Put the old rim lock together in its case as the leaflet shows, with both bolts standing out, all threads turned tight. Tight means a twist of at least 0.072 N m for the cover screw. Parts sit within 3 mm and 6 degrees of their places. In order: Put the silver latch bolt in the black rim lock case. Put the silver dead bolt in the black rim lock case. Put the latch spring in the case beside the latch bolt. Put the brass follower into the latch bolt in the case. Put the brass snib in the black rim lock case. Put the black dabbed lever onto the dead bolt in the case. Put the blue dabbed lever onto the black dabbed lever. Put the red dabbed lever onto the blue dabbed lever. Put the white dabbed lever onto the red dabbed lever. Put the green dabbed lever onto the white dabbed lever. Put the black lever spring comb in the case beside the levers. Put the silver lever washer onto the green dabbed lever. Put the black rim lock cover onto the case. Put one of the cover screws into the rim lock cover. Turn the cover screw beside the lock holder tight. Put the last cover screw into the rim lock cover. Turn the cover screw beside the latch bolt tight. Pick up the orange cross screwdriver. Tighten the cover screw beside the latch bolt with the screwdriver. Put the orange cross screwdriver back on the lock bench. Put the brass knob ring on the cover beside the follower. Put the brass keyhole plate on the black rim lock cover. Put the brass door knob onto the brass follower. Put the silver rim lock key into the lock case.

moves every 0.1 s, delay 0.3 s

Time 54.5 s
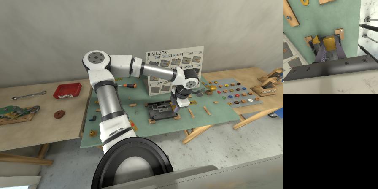C550 R548625326500600500518500402032e459549326 E490550

hold
R500502500
R500504500
R500505500
R500504500
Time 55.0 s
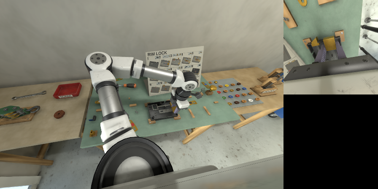C550 R548626326500600500518500402032e459550326 E490550

hold
hold
hold
R500504500
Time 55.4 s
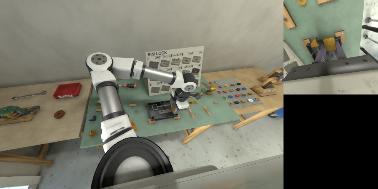C550 R548628326500600500518499402032e459551327 E490550

R500509500
R500512500
R500511500
R500506500
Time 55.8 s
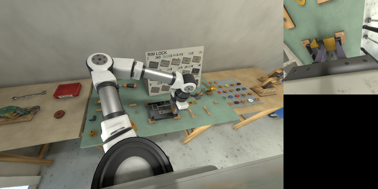C550 R548630326500600499518499402032e460552327 E490550

R500502500
hold
hold
R500500500500500500510
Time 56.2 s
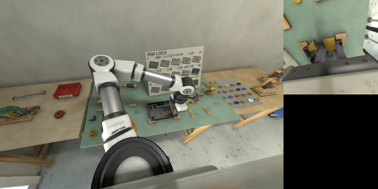C550 R548633326500600500518499402032e460553327 E490550

R500500500500500500507
hold
hold
hold
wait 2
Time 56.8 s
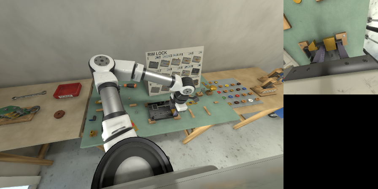C550 R548633326500600500518500402039e460553327 E490550

hold
R500491500
R499481500
R494474500500503500500
R485474500500506500485
R466481500500514500500
R449489501500521500500
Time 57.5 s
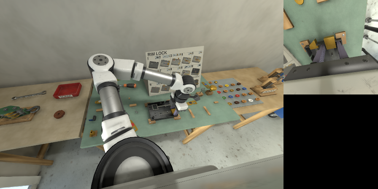C550 R548628326500600500518500402039e458550326 E490550

R438495501500526501500
R436498501500527501500
R436500501500527501500
R437501501500527501500
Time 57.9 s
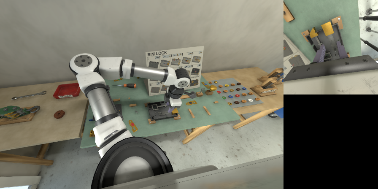C550 R533621326501600500496500400035e441550314 E490550

R442503500500525501500
R448505500500522501500
R457508500500519501500
R464510501500516501500
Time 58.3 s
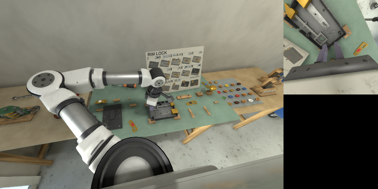C550 R505621326501600500456500410024e421555294 E490550

R476513500500511500500
R486514501500505500500
R495510500500502500500
hold
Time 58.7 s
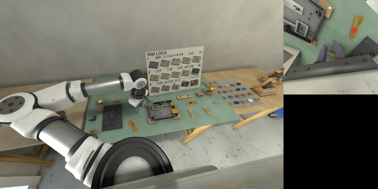C550 R491625326500600500438500421024e412560280 E490550

hold
hold
R501507500499501501500
R502513500499503501500
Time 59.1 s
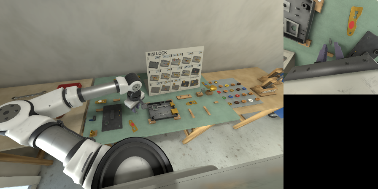C550 R489628326501600500436500423024e412561279 E490550

R502515500
R501512500
R500509499
R500507500
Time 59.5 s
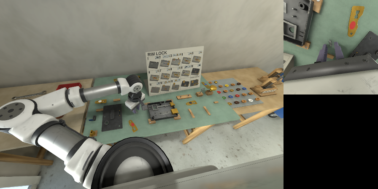C550 R489632326500600499434499425024e412563280 E490550

R500504500
hold
hold
R500500500500500500476
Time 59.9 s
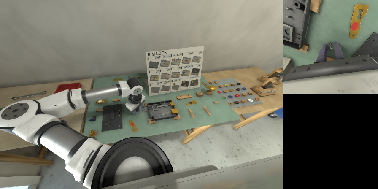C550 R489635326500600499434499425024e412564281 E490550

hold
hold
hold
hold
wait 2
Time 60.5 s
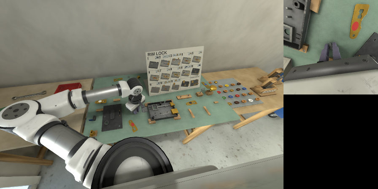C550 R489635326500600499434499425009e412564281 E490550

hold
R501492500500499500500e499499499
R504484501500495500500e501495502
R513482504500486500500
R521485507500476500500
R527488508500470500500
R528488509500467500500
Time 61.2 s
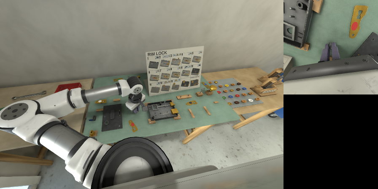C550 R490631326500600499438499422009e413562282 E490550

R529489508500467500500
R529491508500467500500
R526495508500470499500
R522499507500474499500
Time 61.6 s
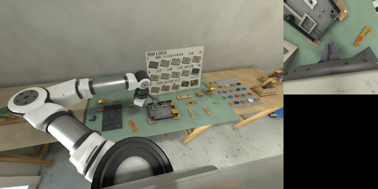C550 R501626330500600499475499403009e420557294 E490550

R514505505500482500500
R507510502500491500500
R502509501
hold
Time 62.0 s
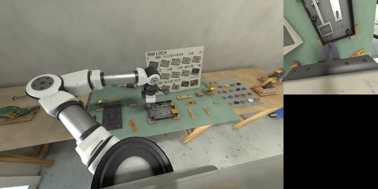C550 R511625333500600499516499401009e427555303 E490550

R500500500501500500500
R500500500
hold
hold
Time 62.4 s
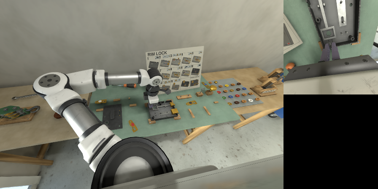C550 R512627333500600499518499402009e427556303 E490550

R502504500
R502509500
R501511500
R499509500
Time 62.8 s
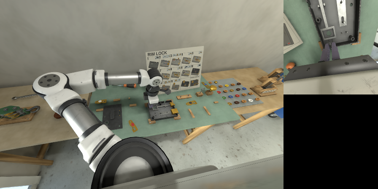C550 R512627333500600499518499402009e427556303 E490550

R499507500
R499506500
R500507500
R501506500
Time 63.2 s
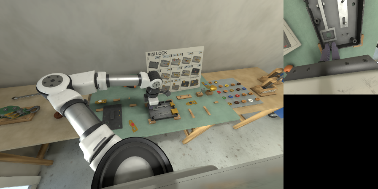C550 R512631333500600499518499402009e428557304 E490550

R501504500
hold
hold
hold
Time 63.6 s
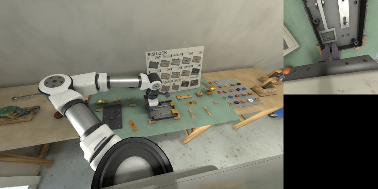C550 R512633333500600499518499402009e428558305 E490550

R500500500499500500510
R500500500500500500507
hold
hold
hold
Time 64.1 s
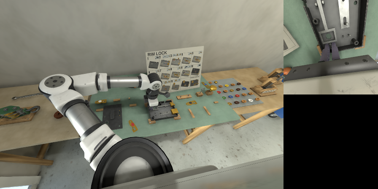C550 R512633333500600499518499402009e428559305 E490550

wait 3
R500491500
R500481500
R499471499500501500500
R494468497499502500514
R478473489499506500500e482493474
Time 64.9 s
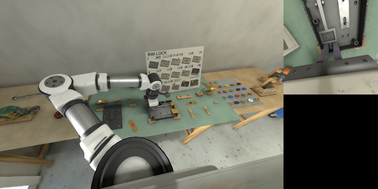C550 R512631333500600499518499402016e428557304 E490550

R459481480500511500500e468501454
R447488473500514500500
R443492471500515500500
R443496471500516501500
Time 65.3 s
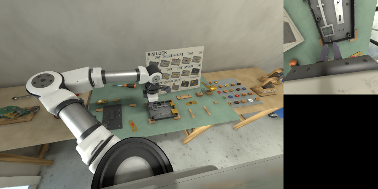C550 R506620330500600499513499401016e421554294 E490550

R442497472500516501500
R442497472499516501500
R442497471499515500500
R443498471499515500500
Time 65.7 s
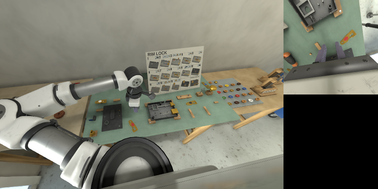C550 R484617319500600500491500400030e408558264 E490550

R443498471500516501500
R443498472500516501500
R444500472499515501500e515509436
R450503475499513501500e518496445
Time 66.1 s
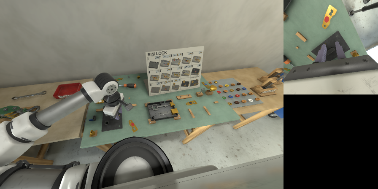C550 R459615306501600500467500405030e407566232 E490550

R456506479499512501500e517496458
R464510483500510500500
R471514486500508500500
R481517490500505501500
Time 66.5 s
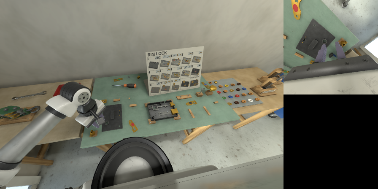C550 R439616295500600499450499413030e413567210 E490550

R491517495
R497511499
R499504500500500500500
hold
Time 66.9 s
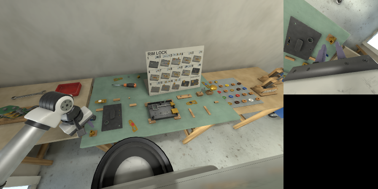C550 R431621291500600499443500418030e417572203 E490550

hold
hold
R502506501
R503512502
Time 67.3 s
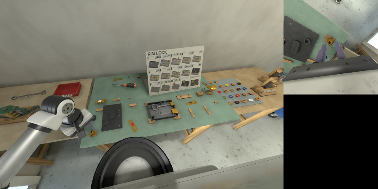C550 R430623291500600499443500418030e417573202 E490550

R503515502
R501513501
R500510500
R500508500
hold
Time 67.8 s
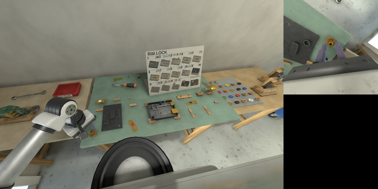C550 R431628292500600499443500418030e417575203 E490550

hold
hold
R499500500500500500470
hold
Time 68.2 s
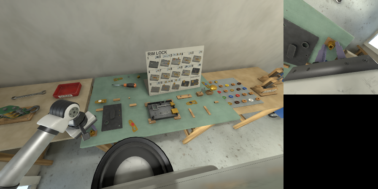C550 R431630292500600499443500418030e417576203 E490550

hold
hold
hold
hold
hold
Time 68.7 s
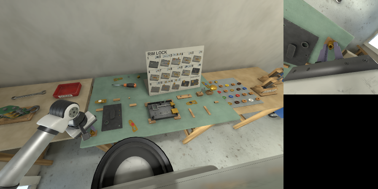C550 R431630292500600499443500418015e417576203 E490550

hold
R501491500
R503482501
R512474506
R525474512
R541479519
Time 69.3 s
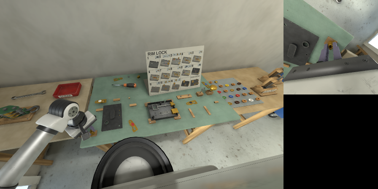C550 R431627292500600499443500418015e417574203 E490550

R551486524
R557492527
R558495528
R559496528
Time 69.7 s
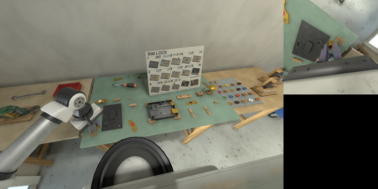C550 R445618299500600499443499418015e411567216 E490550

R558495528
R558495528e502488581
R558495528e509488581
R559496528e518487581
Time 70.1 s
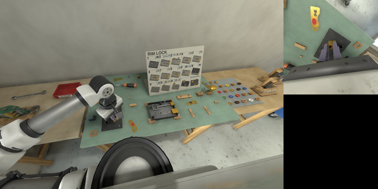C550 R468616310499600499443499418015e406560245 E490550

R559496528e526484577
R558497527500501499500
R556499527
R549502524501500499500
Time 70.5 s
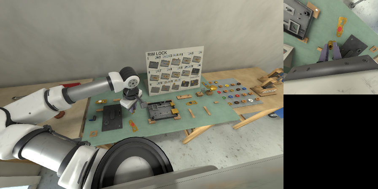C550 R492615321499600499443498418015e413555278 E490550

R542505520
R534510516
R527515513
R516519509
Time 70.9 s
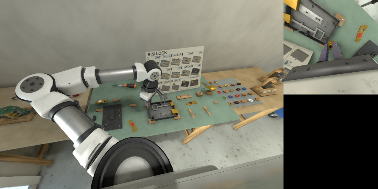C550 R512616330500600499443499418015e427552301 E490550

R507518504
R501511501
hold
R500500500
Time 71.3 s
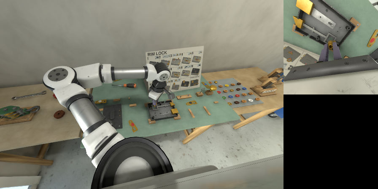C550 R519622334500600499443499418015e433554309 E490550

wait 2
R500505500
R501510500
R501512500
R500510500
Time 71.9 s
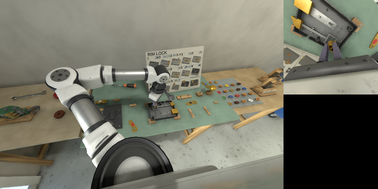C550 R519624334500600499443499418015e433555309 E490550

R499508500
R499507500
R499506500
R500504500
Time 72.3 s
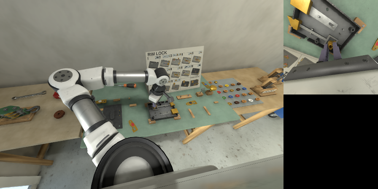C550 R519628334500600499443499418015e433557310 E490550

R500502500
R500501500
hold
hold
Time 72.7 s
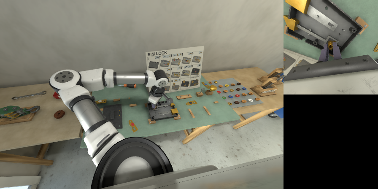C550 R519630334500600499443499418015e433558310 E490550

hold
R500500500
hold
R500501500
hold
R500500500
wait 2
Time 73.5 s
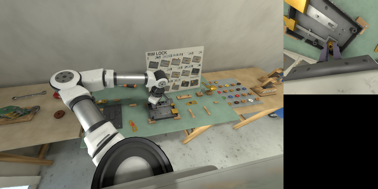C550 R519631334500600499443499418015e433558310 E490550

R500500500500500500510
R500500500500500500507
hold
hold
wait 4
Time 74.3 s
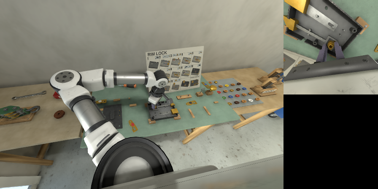C550 R519631334500600499443499418022e433558310 E490550

R500489500
R498478501499500500515
R486472508499500499500
R471474517499501498500
R456481526499501497500
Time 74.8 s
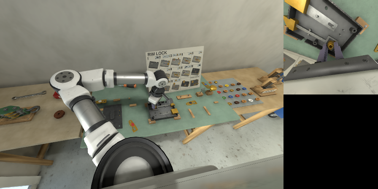C550 R519628334500600499443499418022e433556310 E490550

R448489531499501496500
R443495534499501496500
R442497535499501496500
R442498535499501496500
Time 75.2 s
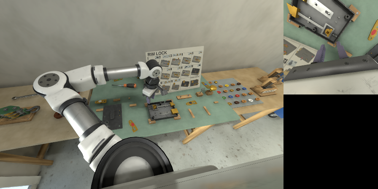C550 R506619342503600498442500418037e424556299 E490550

R443499534499500497500
R443499534499501497500
R443498535499501497500
R444498537499501496500
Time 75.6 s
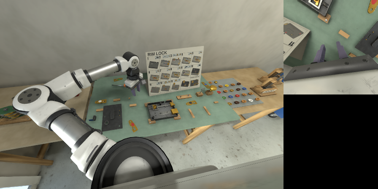C550 R483618356510599496441503419037e417561290 E490550

R449498541499501496500
R465498549499501495500
R485498556499501495500
R514499556498501496500
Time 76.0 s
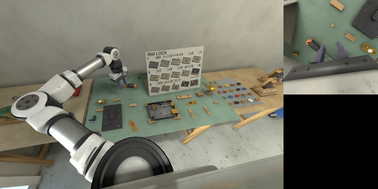C550 R460617369515599494441504420037e417565291 E490550

R538499551499501497500
R556499543500501498500
R560500537500501498500
R557503532
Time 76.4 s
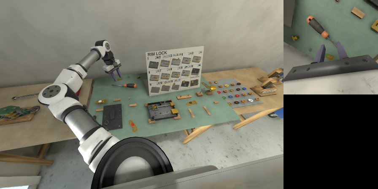C550 R457616390522597491440506420037e431566309 E490550

R550506528500500498500
R542511523
R534515518500500499500
R522518512
